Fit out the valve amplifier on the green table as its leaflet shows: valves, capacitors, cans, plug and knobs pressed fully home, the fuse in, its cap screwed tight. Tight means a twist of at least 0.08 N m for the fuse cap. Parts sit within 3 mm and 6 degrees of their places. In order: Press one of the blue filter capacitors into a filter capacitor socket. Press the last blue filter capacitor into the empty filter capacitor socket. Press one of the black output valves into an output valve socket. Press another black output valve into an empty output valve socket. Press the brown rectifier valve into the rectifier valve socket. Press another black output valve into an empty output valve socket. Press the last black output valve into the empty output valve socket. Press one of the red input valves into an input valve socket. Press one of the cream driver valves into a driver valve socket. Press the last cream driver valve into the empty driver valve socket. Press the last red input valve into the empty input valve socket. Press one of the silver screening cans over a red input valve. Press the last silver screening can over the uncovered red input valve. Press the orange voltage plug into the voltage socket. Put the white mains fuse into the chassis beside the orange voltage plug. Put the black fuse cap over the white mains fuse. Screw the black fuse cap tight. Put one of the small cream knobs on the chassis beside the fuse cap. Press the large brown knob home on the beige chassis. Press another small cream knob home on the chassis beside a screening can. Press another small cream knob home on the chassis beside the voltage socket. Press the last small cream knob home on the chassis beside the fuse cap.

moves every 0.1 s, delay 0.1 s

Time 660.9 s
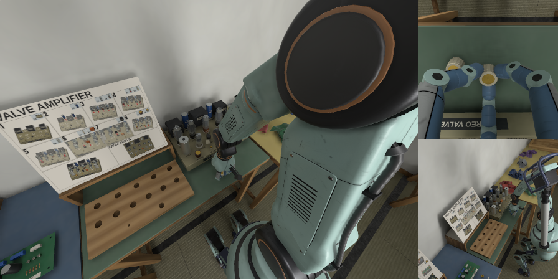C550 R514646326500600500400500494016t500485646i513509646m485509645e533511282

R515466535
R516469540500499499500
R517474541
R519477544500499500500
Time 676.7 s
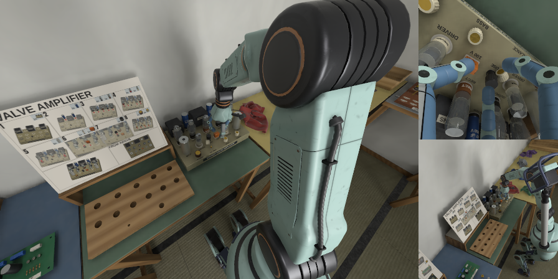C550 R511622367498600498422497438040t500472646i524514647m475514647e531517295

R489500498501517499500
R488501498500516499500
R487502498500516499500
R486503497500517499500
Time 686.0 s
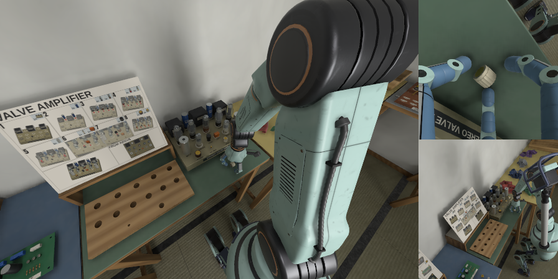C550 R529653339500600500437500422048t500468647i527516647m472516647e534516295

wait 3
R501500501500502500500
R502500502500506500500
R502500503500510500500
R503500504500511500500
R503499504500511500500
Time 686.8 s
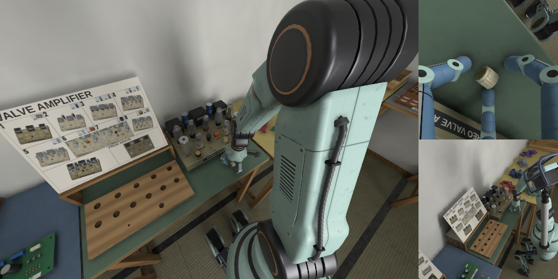C550 R529653340500600500431500428048t500468647i527516647m472516647e534516295

R503499503500511500500
R502500503500511500500
R502500503499511500500
R502500503500508500500
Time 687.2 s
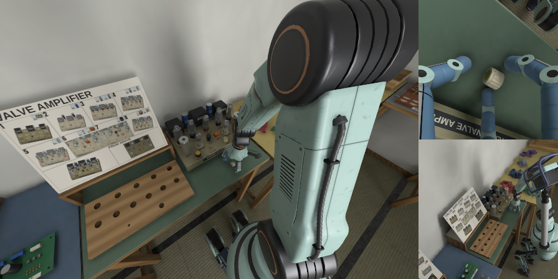C550 R531653341500600500420500440048t500468647i527516647m472516647e534516296

R501500502500504500500
hold
hold
hold
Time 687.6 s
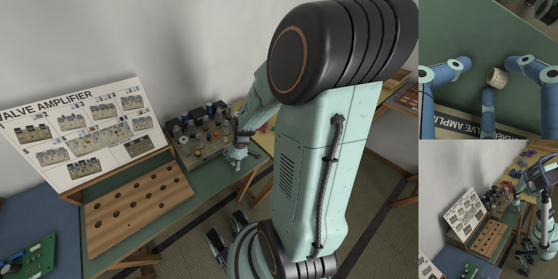C550 R531653342500600500415500447048t500468647i527516647m472516647e534517296

Ri497498501m503498501
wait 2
Ri497499501m503498501
Ri497499501m503498501
Ri497498501m503499501
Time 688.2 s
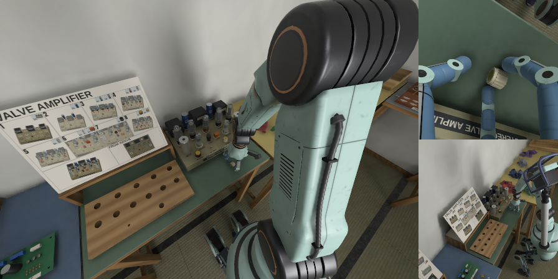C550 R531653342500600500416500446043t500468647i524514648m475514648e534517296

Ri497498501m503499501
Ri497498501m503499501
Ri497498501m503498501
Ri497498501
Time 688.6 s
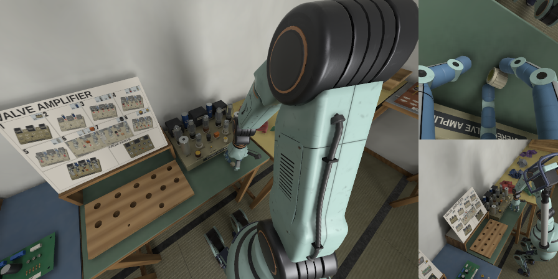C550 R531653342500600500416500446039t500468647i521512649m478513649e534517296

Ri496498500m503498501
Ri495498500
Ri495497499m503498500
Ri495497499m504497500
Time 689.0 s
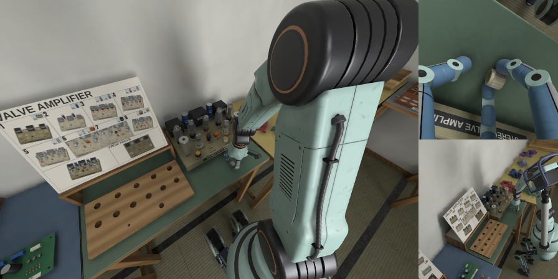C550 R531653342500600500416500446034t500468647i517510650m480512651e534516296

Ri494496498m504497499
Ri493497497
Ri494499498m503498499
Ri496500499
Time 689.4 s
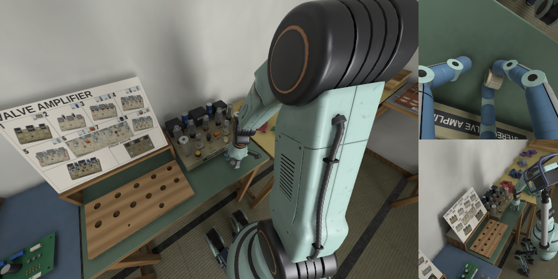C550 R531653342500600500416500446031t500468647i514507649m480511651e534516296

Ri496501499
hold
hold
Rm502499500
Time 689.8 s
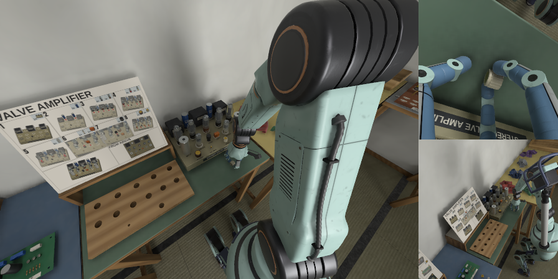C550 R531653342500600500416500446031t500468647i514507649m480511651e534516296

hold
hold
Ri497500499
hold
Ri497501499m501499500
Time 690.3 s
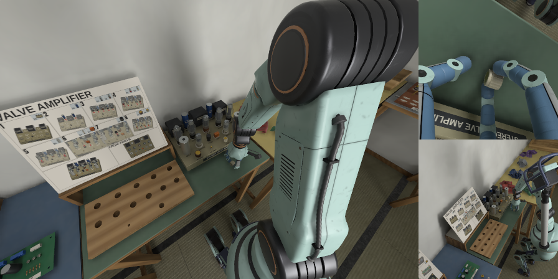C550 R531653342500600500416500446032t500468647i514507649m479511651e534516296

hold
hold
Ri496500499
hold
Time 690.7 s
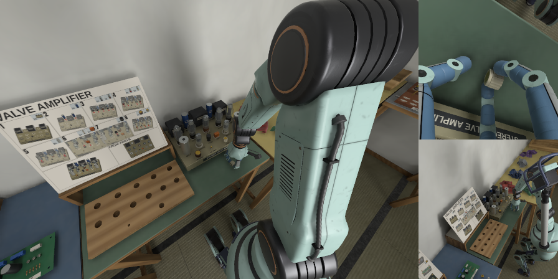C550 R531653342500600500416500446032t500468647i514508649m479511651e534516296

Rm500499500
R501501500
R501498500
R500495500501500499500
R500494500502500497500i498499499m502500499
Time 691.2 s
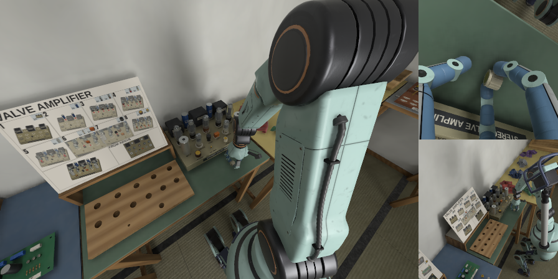C550 R531652342500600500416500446032t500468647i513508649m478510651e534516296

R499495499504499494500
R498496499507499490500
R498496498510499488500m502500500
R498498498511498487500
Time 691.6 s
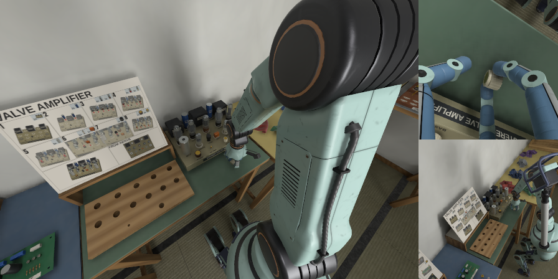C550 R531650342511599508417514446032t500468647i514507649m478510651e533515292

R498499498511498486500i498500500
R498500499511499486500
R498500499512499486500
R497499499513498486500
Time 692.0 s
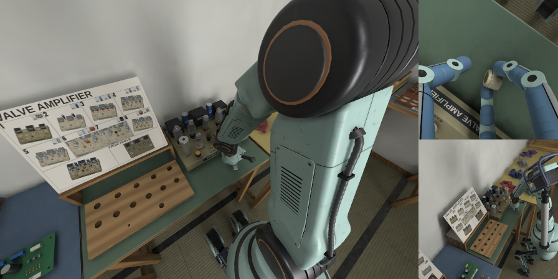C550 R531649341530592524423538448032t500468647i514508649m478511652e530514289

R497500499513498486500
R498500499512499485500
R498501499512499486500
R497501499512498486500
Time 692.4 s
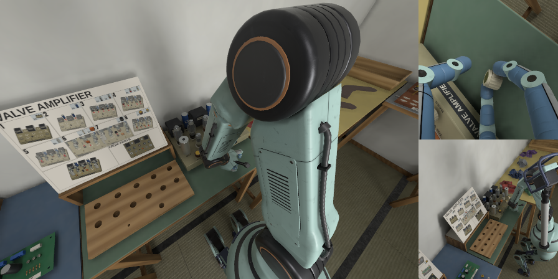C550 R530649341547578541435562456032t500468647i514508649m478511652e522518292

R497501499512498486500
R497501499512499486500
R498501498511499487500
R498501498510498488500
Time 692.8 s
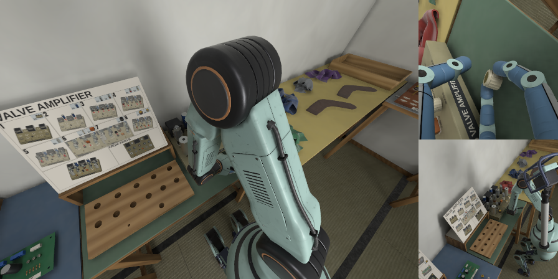C550 R529649341560558555451581467032t500468647i514508649m478511652e509526298

R498502498508498490500
R499502499507499492500
R500501500505500494500
hold
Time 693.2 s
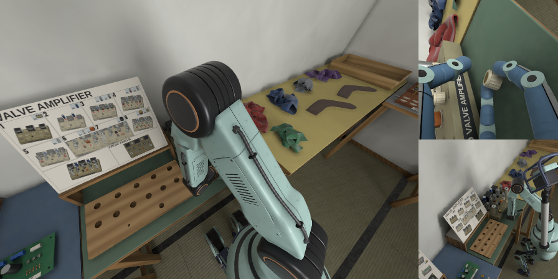C550 R529649340566543562463590477032t500468647i514508649m478511652e497535301

R500500499501500499500
hold
R500500500
hold
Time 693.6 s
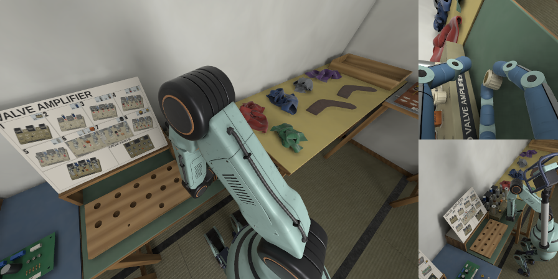C550 R529649340567540563465591478032t500468647i514508649m478511652e495537301

R500502500
R500504500
R500504500
R500504500
R500504500
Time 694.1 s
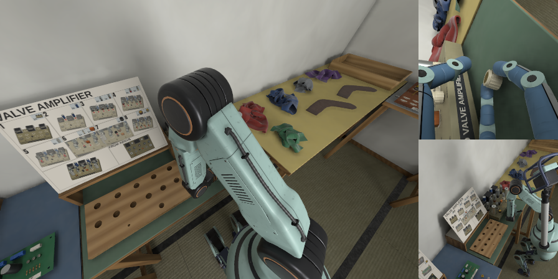C550 R529650340567540563465591478032t500468647i514508649m478511652e494538302

R500504500
R500503500
R500503500
hold
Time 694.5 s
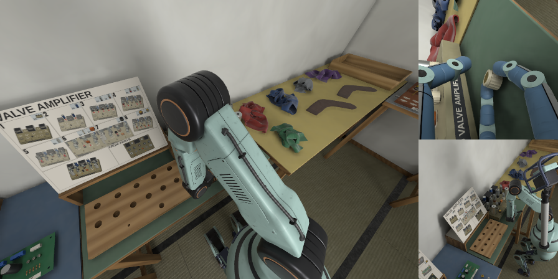C550 R529652340567540563465591478032t500468647i513508649m478511652e493540303

hold
hold
hold
hold
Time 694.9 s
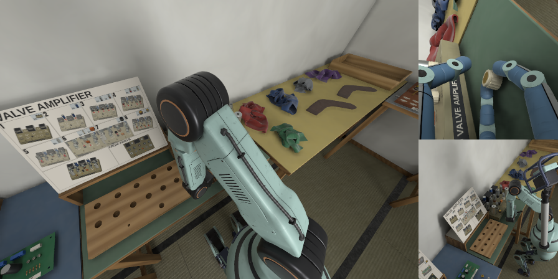C550 R529652340567541563465591478032t500468647i514507649m478510651e493540303

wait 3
Ri499500500m501500500
hold
Rt500498500i501501500m499501500
Rt500496500i503502500m497502500
Rt500493500i508505499m493504498
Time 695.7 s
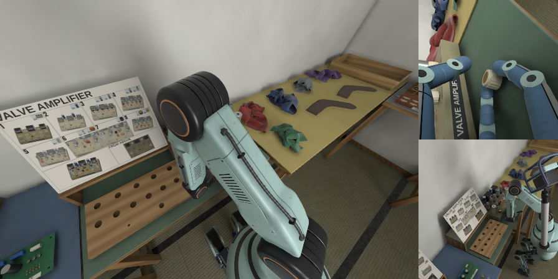C550 R529652340567541563465591478032t500468647i514507650m478510652e493540303

Rt500495500i515510498m491507497
Rt500501500i512508498m495505496
Rt500506500i510508498m499502497
Rt500508500i508509499m502500498
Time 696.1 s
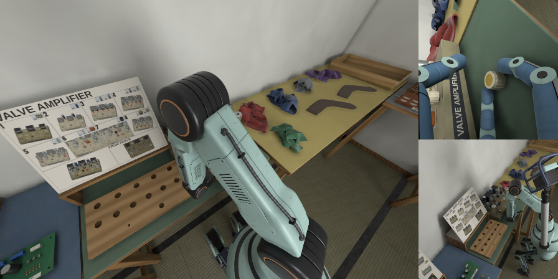C550 R529652340567540563465591478047t500462647i522509647m471515649e493540303

Ri507509500
R500500500i507510501m502500500
R500499500i507511502
R501498499i507511502
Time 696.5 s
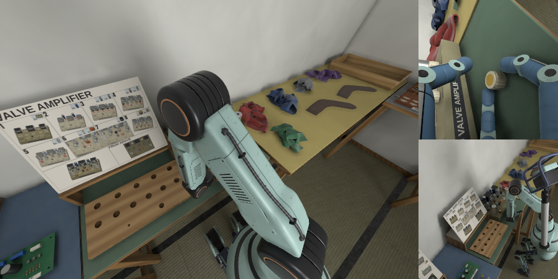C550 R529652340567541562465591478043t500470647i525511644m473516647e494540303

R501497499i506511503
R500496499500501501500i505509502
R500496500499502503500i503507502
R500496501498503506500i501504501
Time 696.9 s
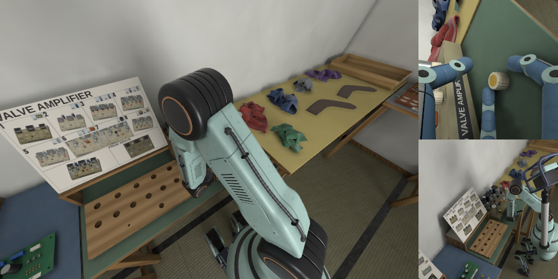C550 R529650340567541562465591478048t500470647i530519647m473516647e495538302

R500495501496504509500i499501501
R501495501494506512500i497497500
R501495501493507514500i496494499
R500495502493508515500i496494499
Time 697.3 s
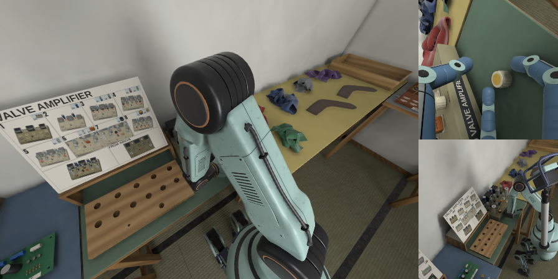C550 R529649340564553555452584475049t500470647i530522648m474516647e503530299

R500496502493508515500
R501498501493508515500
R501499501493509516500
R501499502493508516500
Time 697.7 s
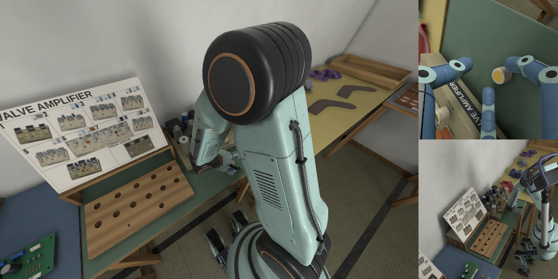C550 R529648341556572541432568474045t500470647i527516647m474516647e516521295

R501499502492508516500
R501499501492508515500
R501499501493508515500
R501500501493508515500
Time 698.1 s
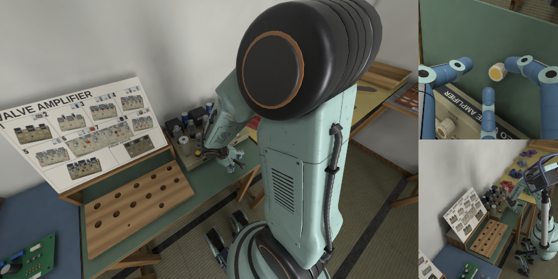C550 R529648341541587526415547477045t500470647i526516647m474516647e525516291

R501500502493508516500
R501500501493508515500
R501499501493508515500
R500500501493507514500
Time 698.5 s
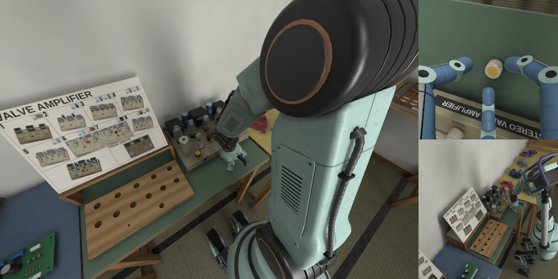C550 R529648341523597512404524484045t500470647i526516647m474516647e531514289

R500500501494506512500
R500500501495505510500
R500500501496504508500
R500500500497503506500
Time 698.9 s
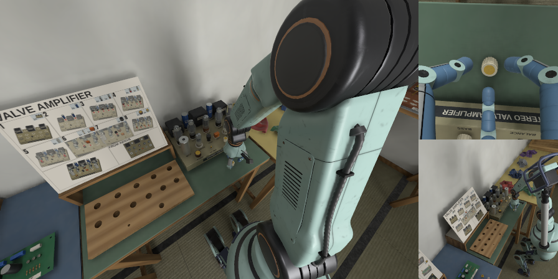C550 R528648342505600502400505492045t500470647i526516647m474516647e534514291

hold
R500500500500500501500
hold
hold
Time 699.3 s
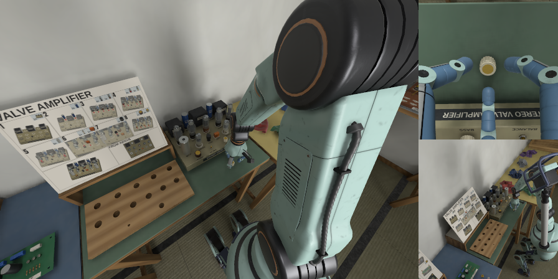C550 R528647342500600500400500494045t500470647i526516647m474516647e534514291

R501507500t500506500i495497500m505497500
R501514500
R500514501i495497500m505497500
R500510500t500506500i495496500m506497500
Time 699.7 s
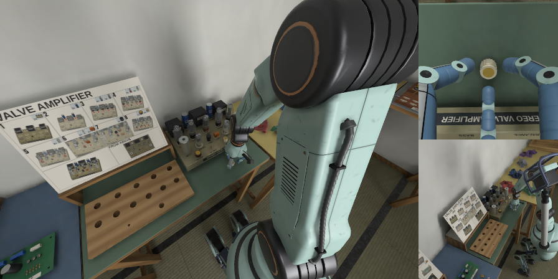C550 R529650342500600500400500494038t500474647i523514647m476514647e534516294

R500505500t500505500i495497500m505497500
Rt500505500i495497500m506497500
R500500500t500506500i495497500m506496500
R500500500500499500500t500505500i495497500m506496500
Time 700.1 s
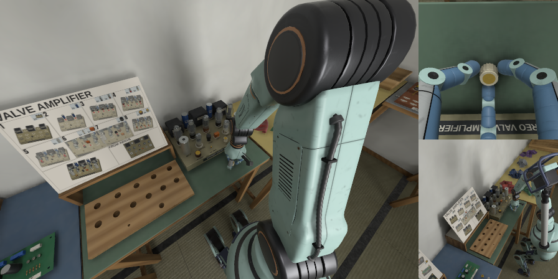C550 R528653342500600500400500494025t500480647i518511647m482511647e533517296

Rt500506499i494497499m506496499
R500500500t500507497i491494495m510494495
Rt500518490i477486484m524486484
Rt500528482i466480471m535480470
